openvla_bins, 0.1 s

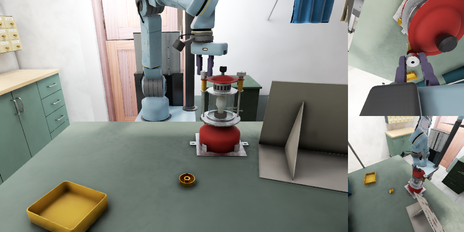R 86 -142 709, 3 92 38, 78 22 -58, 25. Base. Camera 405, -3 -92 -39

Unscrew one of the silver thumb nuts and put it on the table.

128 129 127 127 121 126 61 128 128 128
